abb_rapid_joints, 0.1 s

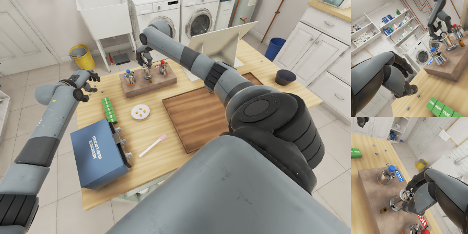R joints 43 46 -27 67 60 -60 -5, 727 -358 139, -1 1 -100, 96 29 0, 33, tips 17 22 124, 26 71 125, 6 71 124, -13 40 66. L joints 51 14 -42 65 48 -29 -5, 744 -79 148, 33 -33 -89, -62 63 -47, 32, tips 17 -23 124, 26 -71 125, 6 -71 124, -15 -71 121. Torso joints 773. Base. Head -40 57. Camera 104 -46 635, 42 -36 -83, -65 -76 0
T_ROB_R: MoveAbsJ [43.4,46.1,-26.7,66.6,59.8,-59.7,-5.3], vmax, fine, tool0;
T_ROB_R: g_MoveTo 32.7;
T_ROB_R: Set_thumb [16.8,22.0,123.7];
T_ROB_R: Set_index [25.7,71.2,124.9];
T_ROB_R: Set_middle [5.6,71.3,124.4];
T_ROB_R: Set_ring [-13.1,40.5,66.3];
T_ROB_L: MoveAbsJ [50.6,14.1,-42.2,64.7,48.2,-29.3,-5.1], vmax, fine, tool0;
T_ROB_L: g_MoveTo 31.6;
T_ROB_L: Set_thumb [17.1,-22.7,123.8];
T_ROB_L: Set_index [25.7,-70.8,124.7];
T_ROB_L: Set_middle [5.6,-70.7,124.4];
T_ROB_L: Set_ring [-14.7,-71.1,121.1];
Set_torso [772.6];
Set_base [0.0,0.0,0.0];
Set_head [-40.3,56.6];

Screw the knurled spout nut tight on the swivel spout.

T_ROB_R: MoveAbsJ [47.7,46.3,-27.1,59.5,72.7,-61.7,-25.2], vmax, fine, tool0;
T_ROB_R: g_MoveTo 17.6;
T_ROB_R: Set_thumb [16.8,32.0,123.6];
T_ROB_R: Set_index [24.7,65.3,124.9];
T_ROB_R: Set_middle [5.6,61.3,124.4];
T_ROB_R: Set_ring [-13.2,40.5,66.5];
T_ROB_L: MoveAbsJ [50.6,14.2,-42.2,64.9,48.1,-29.5,-5.0], vmax, fine, tool0;
T_ROB_L: g_MoveTo 31.7;
T_ROB_L: Set_thumb [17.2,-22.4,123.9];
T_ROB_L: Set_index [25.5,-70.9,124.7];
T_ROB_L: Set_middle [5.6,-70.1,124.6];
T_ROB_L: Set_ring [-15.1,-71.0,121.2];
Set_torso [771.4];
